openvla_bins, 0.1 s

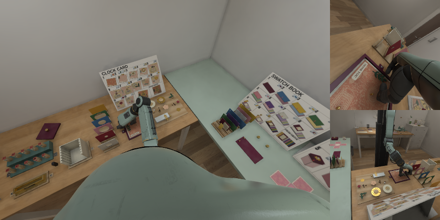R -266 110 917, -17 42 89, -88 34 -33, 20, tips 23 29 129, 23 83 130, 8 53 90, -14 49 80. Base. Camera 832, 0 -56 -83

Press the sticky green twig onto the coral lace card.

128 127 126 128 128 128 44 128 128 128 128 128 128 128 128 128 128 128 128 128 128 128
